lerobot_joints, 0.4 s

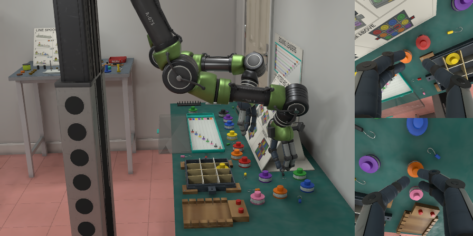R joints 3 18 65 30 -101 58, 548 -199 100, 6 -7 -100, 49 -87 9, 13, tips 0 -16 146, 12 14 147, -12 15 146. L joints -16 7 85 38 -99 81, 460 44 135, 1 3 -100, -49 -87 -3, 28, tips 0 23 146, 12 -22 147, -12 -22 147. Torso joints 814. Base. Camera 281 -1567 721, -4 95 -32, 100 4 -3
{"right_j1.pos": 2.8, "right_j2.pos": 17.8, "right_j3.pos": 65.0, "right_j4.pos": 29.9, "right_j5.pos": -100.8, "right_j6.pos": 58.5, "right_grip.pos": 10, "right_thumb_x.pos": 0.0, "right_thumb_y.pos": -15.6, "right_thumb_z.pos": 145.7, "right_index_x.pos": 11.5, "right_index_y.pos": 14.2, "right_index_z.pos": 146.9, "right_middle_x.pos": -11.5, "right_middle_y.pos": 14.6, "right_middle_z.pos": 146.3, "left_j1.pos": -16.4, "left_j2.pos": 6.8, "left_j3.pos": 85.1, "left_j4.pos": 37.6, "left_j5.pos": -99.4, "left_j6.pos": 80.9, "left_grip.pos": 22, "left_thumb_x.pos": 0.0, "left_thumb_y.pos": 23.0, "left_thumb_z.pos": 145.6, "left_index_x.pos": 11.5, "left_index_y.pos": -22.3, "left_index_z.pos": 147.0, "left_middle_x.pos": -11.5, "left_middle_y.pos": -21.8, "left_middle_z.pos": 146.9, "t1.pos": 814.2, "forward.pos": 0.0, "left.pos": 0.0, "turn_left.pos": 0.0}

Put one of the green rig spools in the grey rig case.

{"right_j1.pos": 2.7, "right_j2.pos": 17.4, "right_j3.pos": 65.8, "right_j4.pos": 30.0, "right_j5.pos": -100.9, "right_j6.pos": 58.6, "right_grip.pos": 10, "right_thumb_x.pos": 0.0, "right_thumb_y.pos": -14.9, "right_thumb_z.pos": 145.8, "right_index_x.pos": 11.5, "right_index_y.pos": 14.3, "right_index_z.pos": 146.9, "right_middle_x.pos": -11.5, "right_middle_y.pos": 13.9, "right_middle_z.pos": 146.2, "left_j1.pos": -16.4, "left_j2.pos": 6.5, "left_j3.pos": 85.6, "left_j4.pos": 37.6, "left_j5.pos": -99.5, "left_j6.pos": 80.9, "left_grip.pos": 22, "left_thumb_x.pos": 0.0, "left_thumb_y.pos": 22.7, "left_thumb_z.pos": 145.6, "left_index_x.pos": 11.5, "left_index_y.pos": -22.4, "left_index_z.pos": 146.9, "left_middle_x.pos": -11.5, "left_middle_y.pos": -22.0, "left_middle_z.pos": 146.9, "t1.pos": 814.2, "forward.pos": 12.8, "left.pos": -12.3, "turn_left.pos": 3.6}
